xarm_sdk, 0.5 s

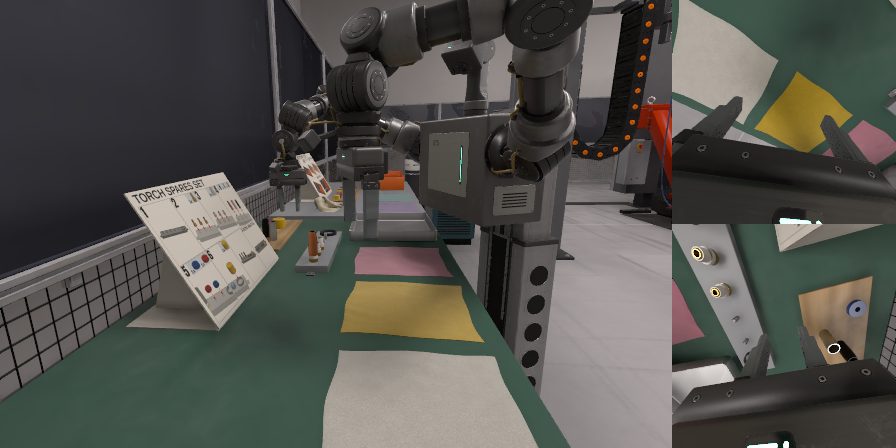R 562 -210 140, 0 1 -100, 95 -32 -1, 40. L 504 383 216, 0 0 -100, 0 -100 0, 110. Base. Camera 667 945 349, -21 -95 -23, -97 22 -3
right.set_servo_cartesian([561.8, -210.1, 139.6, -179.5, -0.4, 71.3])
right.set_gripper_position(308)
left.set_servo_cartesian([504.0, 383.5, 216.3, 180.0, 0.0, -0.1])
left.set_gripper_position(850)
base.move(0.0, 0.0, 0.0)

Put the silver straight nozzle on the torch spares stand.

right.set_servo_cartesian([606.8, -295.1, 119.6, -179.8, -0.3, 71.3])
left.set_servo_cartesian([503.8, 383.7, 216.3, 180.0, 0.0, -0.1])
